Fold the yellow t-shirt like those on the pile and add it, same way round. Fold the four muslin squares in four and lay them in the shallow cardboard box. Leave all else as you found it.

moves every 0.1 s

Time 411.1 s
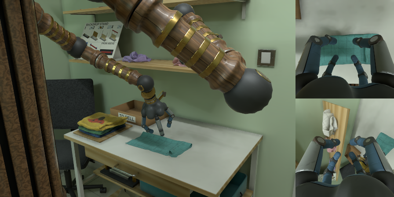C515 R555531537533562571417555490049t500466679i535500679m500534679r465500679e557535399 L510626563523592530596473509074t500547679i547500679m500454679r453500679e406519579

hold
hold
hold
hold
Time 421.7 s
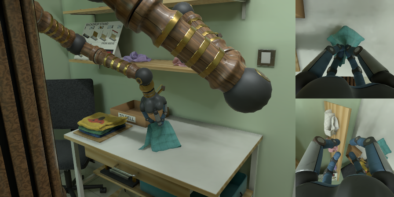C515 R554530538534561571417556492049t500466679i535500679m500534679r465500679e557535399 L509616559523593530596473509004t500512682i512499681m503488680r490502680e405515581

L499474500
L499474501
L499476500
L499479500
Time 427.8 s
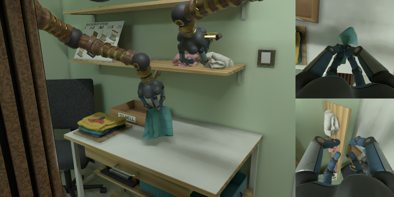C515 R554530538534561571417556491049t500466679i535500679m500534679r465500679e582463400 L507598565524590536593468520004t500512682i512499681m503488679r490502680e400507586

L492490519505488494500t500478486i472501482m497523485r525498484
L491491519504488494500t500475484i469501479m497527482r528498481
L492491518504488494500t500473483i466501476m497530479r531498478
L491492519505488494500t500471481i463501473m497533476r534498475
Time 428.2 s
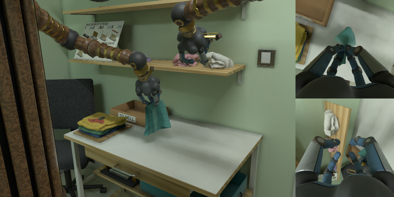C515 R554530538534561571417556491049t500466679i535500679m500534679r465500679e582463400 L503594574524585546584458534003t500511682i512499681m503488679r490502680e396509587

L491493518505488494500t500469479i460501470m497536473r537498472
L491493519504488494500t500474483i467501477m497529480r530497479
L492494520504488494500i466501477r531497479
L492496520504488494500t500479487i474501483m497522486r523497485
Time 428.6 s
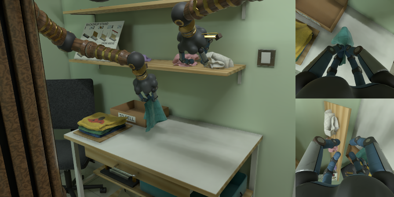C515 R554530538534561571417556491049t500466679i535500679m500534679r465500679e582463400 L500591583523580556572448546003t500511682i512499681m503488679r490502680e392512586

L491497520504488494500t500480489i476501485m497520488r521498487
L491498520504489492500t500482490i478501487m497518489r519498488
L491499520504490491500t500480489i476501486m497520488r521498487
L490499520503491490500t500481490i478501487m497518489r520498488
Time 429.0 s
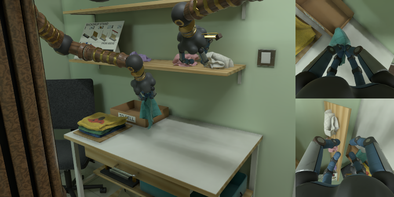C515 R554530538534561571417556491049t500466679i535500679m500534679r465500679e582463400 L497590592521574564557438554004t500512682i512499681m503488679r490502680e387515585

L490499521503491490500
L491499521503491490500
L491498521503491489500m497519489
L491499520503491489500
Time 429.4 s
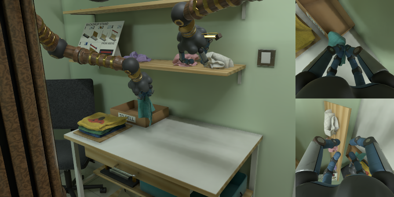C515 R554530538534561571417556491049t500466679i535500679m500534679r465500679e582463400 L493589602523568570538428558004t500511682i512498681m503488680r489502680e379519583

L491499521503491490500
L491499522504491490500
L491499522504491489500
L491499523503491489500t500479488i474502484m497523487r523498486
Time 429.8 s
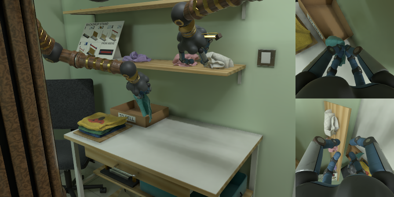C515 R554530538534561571417556491049t500466679i535500679m500534679r465500679e582463400 L489589612523560576518420558004t500511682i512498681m503488680r489502680e374524581

L491499524503491490500t500482490i477502487m497519489r520498488
L491500524503491490500
L491500524503492489500
L491500526502492489500
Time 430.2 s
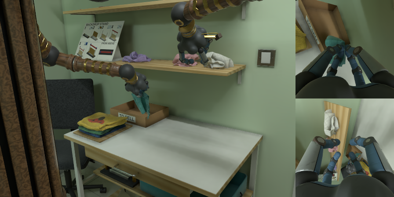C515 R554530538534561571417556491049t500466679i535500679m500534679r465500679e582463400 L485589623521554582497417555004t500511682i512498681m502488680r489502680e369528578

L490500527502493490500t500479487i474502483m498523486r524498485
L490500529502494490500t500482490i477502487m498519489r520498488
L489502531501494490500t500479488i474502484m498523486r524498485
L488504533500495490500t500481488i476502485m498521487r522498486
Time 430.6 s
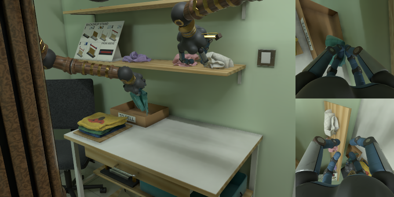C515 R554530538534561571417556491049t500466679i535500679m500534679r465500679e582463400 L481590637520549585478417552004t500511682i512498681m502488680r489502680e365531576

L488505534500495489500t500478487i472502482m498525485r526498484
L490505535500495489500t500476485i469502479m498528482r529498481
L493506533500495490500t500473483i466502476m498531479r532498478
L496507531500495491500t500471481i463502473m497534476r535498475
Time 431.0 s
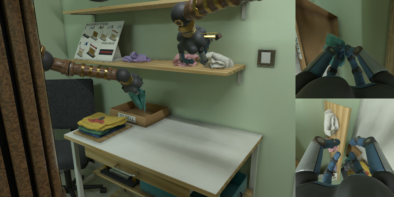C515 R554530538534561571417556491049t500466679i535500679m500534679r465500679e582463400 L477592652520545587461422550003t500511682i511498681m503488680r489502680e363534573

L500508529500496493500t500469479i460502469m497537472r538498471
L504510528500498496500
L506513526i460502470m497537473
R499499499 L507514524
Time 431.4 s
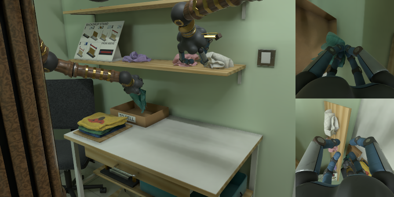C515 R554530538534561571417556492049t500466679i535500679m500534679r465500679e582463400 L478597666520544587454425548003t500511682i511498681m503488680r490502680e369534574

L507513521
L507509514
L505506508
L502502504
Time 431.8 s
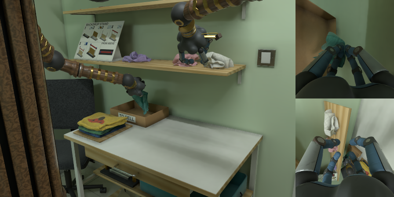C515 R554530538534561571417556491049t500466679i535500679m500534679r465500679e582463400 L481602673520544588454425548003t500511682i511498681m503488680r490502680e376534574

Lt500474484i467502477m497530480r531498479
L499499499t500480489i475502485m497522487r523498486
Lt500482490i478502487m497519489r520498488
hold
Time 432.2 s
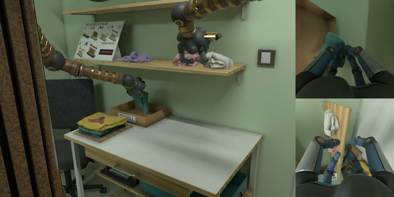C515 R554530538534561571417556491049t500466679i535500679m500534679r465500679e582463400 L481603673520544587454425548004t500511682i511498681m502488680r489502680e376534574

hold
L500499499
hold
hold
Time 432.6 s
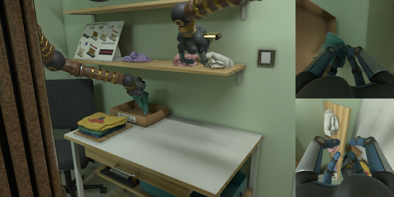C515 R554530538534561571417556491049t500466679i535500679m500534679r465500679e582463400 L481603673520544587455425548004t500511682i511498681m502487680r489502680e377534574

hold
hold
hold
hold
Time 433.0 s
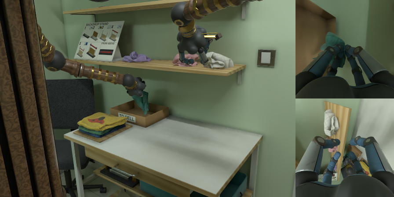C515 R554530538534561571417556491049t500466679i535500679m500534679r465500679e582463400 L481603673520544587455425548004t500511682i511498681m502487680r489502680e377534574

hold
hold
hold
hold
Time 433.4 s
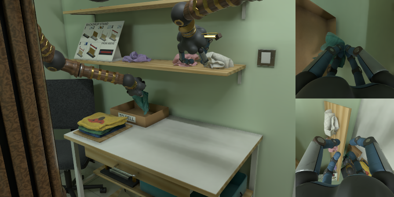C515 R554530538534561571417556491049t500466679i535500679m500534679r465500679e582463400 L481603673520544587455425548004t500511682i511498681m502487680r489502680e377534574

hold
hold
hold
hold
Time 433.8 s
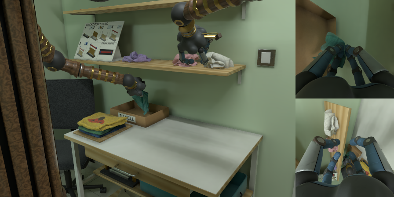C515 R554530538534561571417556491049t500466679i535500679m500534679r465500679e582463400 L481603673520544587455425548004t500511682i511498681m502487680r489502680e377534574

L500499498501502502500
L500500497502503504500
L499500496503505506500
L500500494503506509500
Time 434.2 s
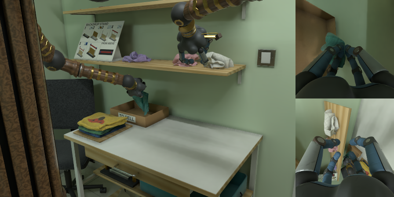C515 R554530538534561571417556491049t500466679i535500679m500534679r465500679e582463400 L482603672522543588462421548004t500511682i512498681m502487680r489502680e376533575

L500500494504507510500t500481489i476502485m498521487r522498486
L500500494504507509500t500482490i477502487m498520489r521498488
L500501495503507509500t500479488i474502484m498523486r524498485
L500501495503507510500t500481489i476502485m498521487r522498486
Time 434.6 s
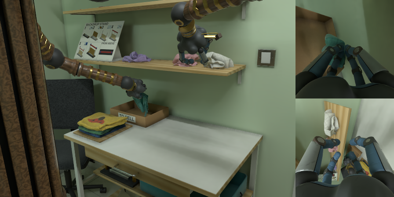C515 R554530538534561571417556491049t500466679i535500679m500534679r465500679e582463400 L482604670525542587479414547004t500511682i512498682m502488680r489502680e375531577

L500500495503507510500
L500501494503507510500i477502486m498520488r521498487
L500500494504506509500t500482490r521498488
L500500494504506509500
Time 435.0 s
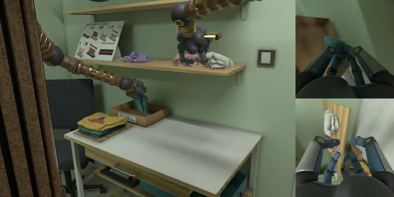C515 R554530538534561571417556491049t500466679i535500679m500534679r465500679e582463400 L483604668527541587497410544004t500511682i512498682m502488680r489502680e374528579

L501501495503507510500
L501500495503507510500
L500500495503507510500
L500501495503507509500
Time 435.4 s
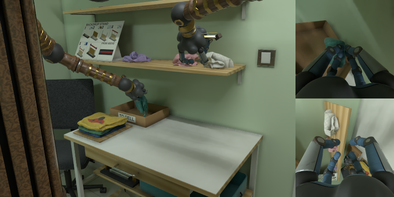C515 R554530538534561571417556491049t500466679i535500679m500534679r465500679e582463400 L484605666530542586516409538004t500511682i512498682m502487680r489502681e374524581

L500500495503507509500e508489508
L500500495503507510500e507487508
L500500496502507509500t500480489i475502485m497522487r522498486
L500500496500508508500t500482489i477502486m497520488r521498487
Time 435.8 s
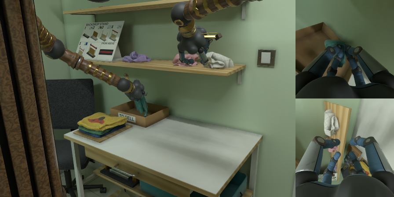C515 R554530538534561571417556491049t500466679i535500679m500534679r465500679e582463400 L484606664533543584533411532004t500511682i512498682m503487680r489502681e375519584

L500500496499509509500
L500499496500509509500t500481489i475502485m497522487r522498486
L501500495500509508500i477502486m497520488r521498487
L501500496499509508500t500482490
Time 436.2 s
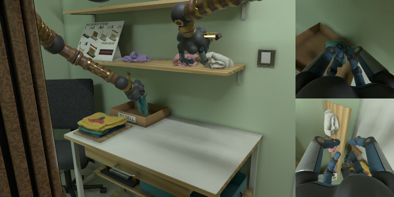C515 R554530538534561571417556491049t500466679i535500679m500534679r465500679e582463400 L485606662538548579549417526004t500511682i512498682m503487680r489502681e374512587

L501499496499509509500
L500499496499509509500t500479488i473502484m497523486r524498485
L501499496499509509500t500480489i475502485m497522487r522498486
L501499496499509509500t500482489i477502486m497520488r521498487
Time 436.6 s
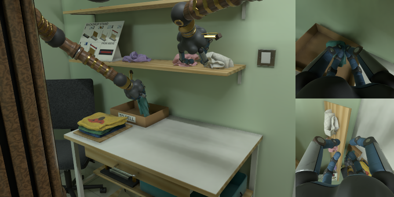C515 R554530538534561571417556492049t500466679i535500679m500534679r465500679e582463400 L486607660542554573563425519003t500511682i512498682m503487680r489502681e376504591

L501499496499509508500t500479488i473502483m497523486r524498485
L500500497500509508500t500477486i470502480m497527483r528498482
L500499497500509509500t500482489i477502486m497520488r521498487e510487504
L501499496499509509500t500482490e505493502
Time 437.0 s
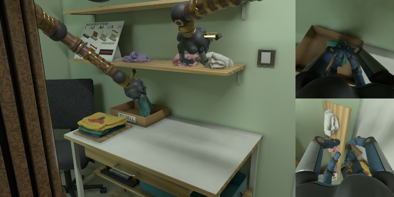C515 R554530538534561571417556492049t500466679i535500679m500534679r465500679e582463400 L487607659544560567574434510003t500510682i512498682m503487680r489502680e378496593

L501499496499509509500t500480488i473502483m497523486r524498485e506494502
L501500496499508508500t500482490i477502486m497520488r521498487e508492502
L501499497500508507500e510490502
L501499498500507507500e509491501
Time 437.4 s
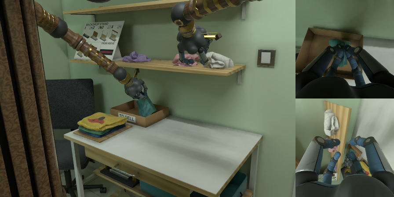C515 R554530538534561571417556491049t500466679i535500679m500534679r465500679e582463400 L488608657545566560583444500003t500511682i512498682m503487680r489502681e379492594

L500500498499505505500
L500500497499503503500e506499500
L499498499500502502500
hold
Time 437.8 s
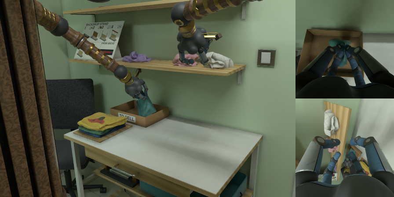C515 R554530538534561571417556491049t500466679i535500679m500534679r465500679e582463400 L488608657544569557586449496003t500511682i512498682m503487680r489502681e380490595

hold
hold
hold
hold
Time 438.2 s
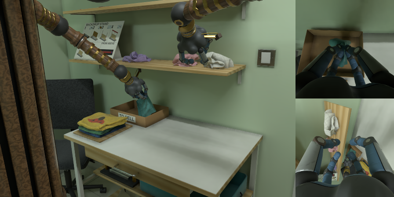C515 R554530538534561571417556491049t500466679i535500679m500534679r465500679e582463400 L488608657544569557586449496003t500511682i512498682m503487680r489502681e380490595

hold
hold
hold
hold
